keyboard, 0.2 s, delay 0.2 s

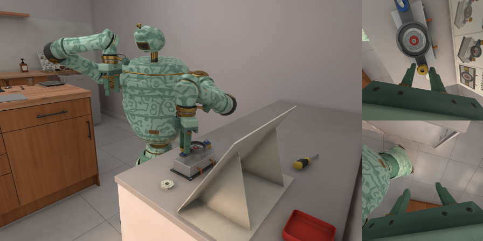R -295 198 957, 0 100 1, -25 1 -97, 65. L 21 339 704, -1 100 0, 32 1 -95, 34. Base. Camera 447, 1 32 95, 100 -2 0

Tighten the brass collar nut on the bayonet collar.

L> q26 l1
